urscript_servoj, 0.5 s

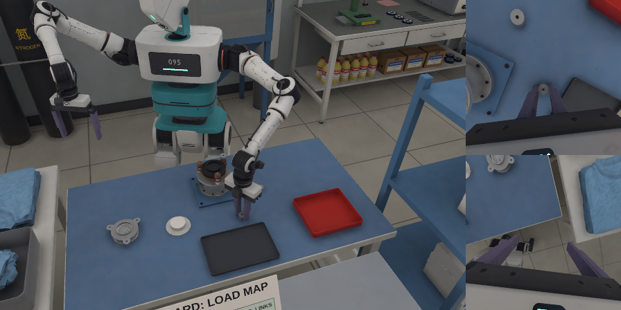R joints -26 130 23 115 -60 68 -144, 395 -321 226, 0 0 -100, 0 -100 0, 128. L joints 91 42 -118 76 98 -63 2, 531 311 13, 1 0 -100, 50 87 0, 26. Torso joints 385. Base. Camera 1463 395 1068, -77 -10 -63, -13 99 0
servoj([-0.4535, 2.2670, 0.3986, 2.0060, -1.0466, 1.1951, -2.5105]) # right
rq_move(0) # right
servoj([1.5888, 0.7394, -2.0677, 1.3345, 1.7039, -1.0995, 0.0365]) # left
rq_move(203) # left
set_torso([0.385])
set_base([0.000, 0.000, 0.0000])

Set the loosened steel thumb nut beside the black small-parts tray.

servoj([1.5846, 0.7331, -2.0655, 1.3208, 1.7135, -1.1066, 0.0263]) # left
rq_move(177) # left
set_base([0.000, 0.000, -0.0002])
